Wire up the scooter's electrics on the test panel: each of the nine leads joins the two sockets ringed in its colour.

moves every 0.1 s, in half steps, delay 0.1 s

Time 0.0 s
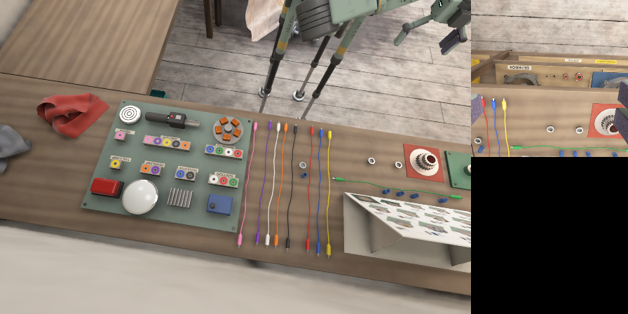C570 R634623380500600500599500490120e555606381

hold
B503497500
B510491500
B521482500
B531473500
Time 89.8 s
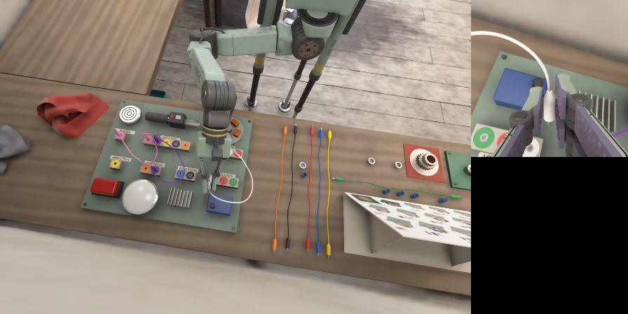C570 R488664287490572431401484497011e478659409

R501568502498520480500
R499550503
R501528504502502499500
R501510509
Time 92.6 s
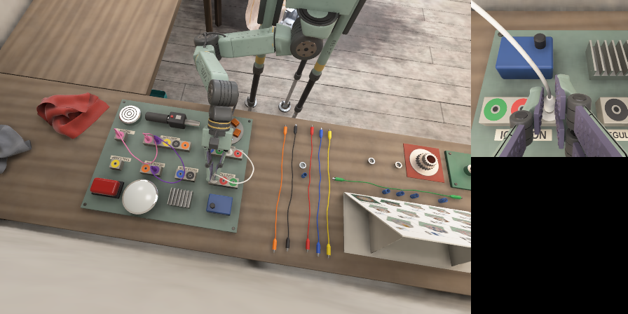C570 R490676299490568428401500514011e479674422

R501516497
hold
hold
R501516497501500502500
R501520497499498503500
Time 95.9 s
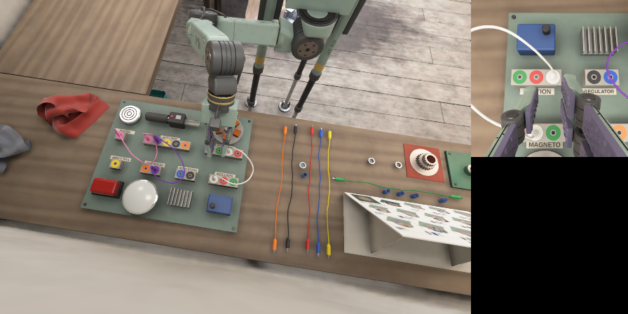C570 R495650310493589456401500514023e478641412

R603488560528500495500
R606498563524500496500
R608502564524500496500
R606502563524500496500
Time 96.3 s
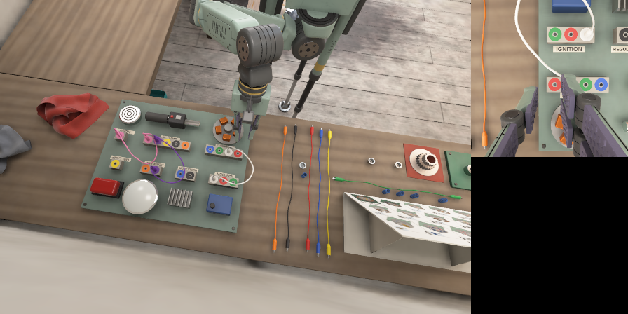C570 R515645321496597476401499514023e482625410

R605502561522500497500
R605504564522500497500
R604514562523500494500
R595530556521500495500
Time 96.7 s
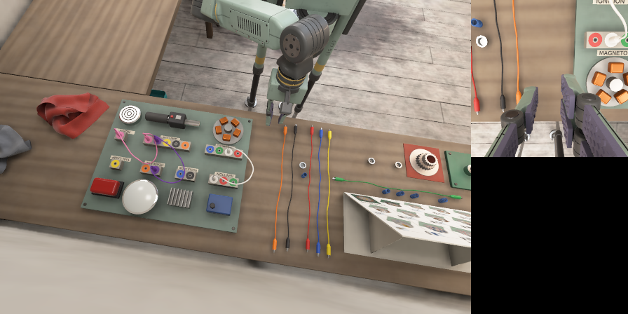C570 R537645334497600491401499514023e486616406

R572560540517500496500e501514466
R545586527509500496500e488540472
R522602511e481552484
R509604506
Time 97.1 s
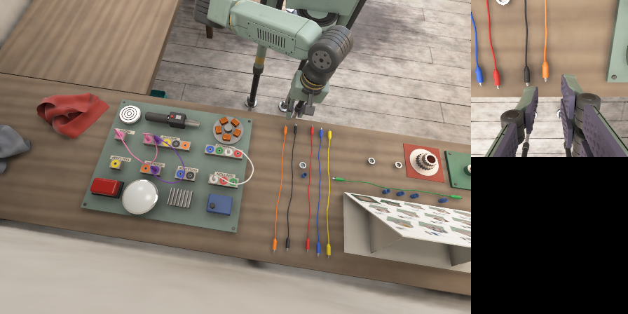C570 R552656343499600503401499514023e487617400

R503598501
R500590500
R500568500500500500500
R500550500
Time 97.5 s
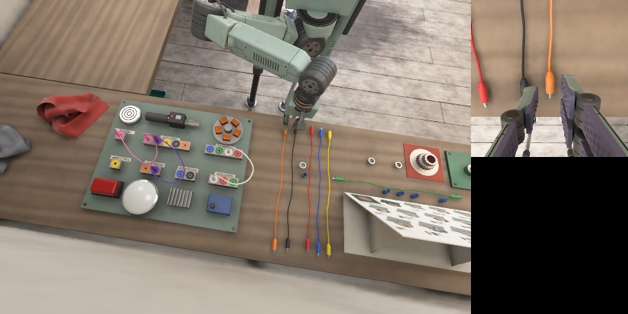C570 R553676344500600503401500514023e484626399

R500524500
hold
hold
R500500500
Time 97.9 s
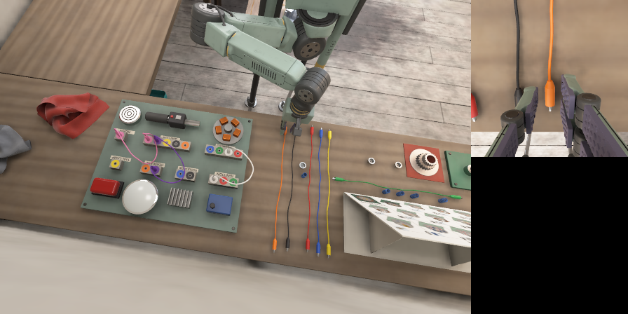C570 R553683344500600503401500514023e483629398

R500504500
R500516500
R501528502
R499536503500498500500
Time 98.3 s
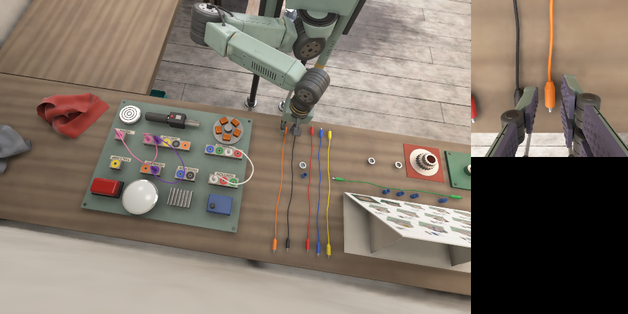C570 R553684344500600503401500514023e483629398

R498534501
R498520501
hold
hold
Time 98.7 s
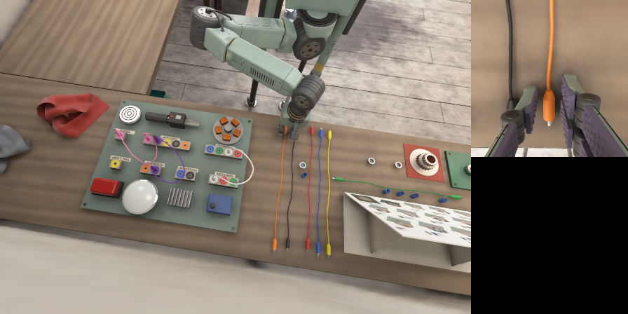C570 R553690344500600504401500513023e482632398

R500500500500500500486
hold
hold
hold
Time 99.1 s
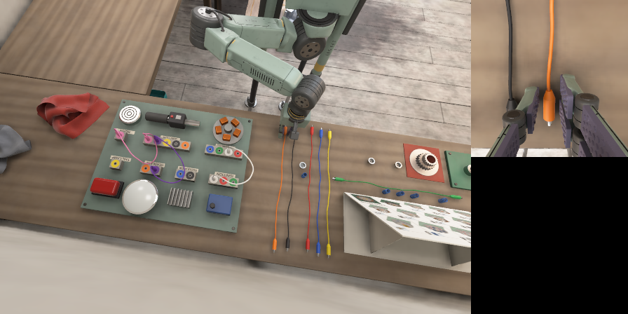C570 R553690344500600503401500513018e482632398

hold
hold
hold
hold
R502476499
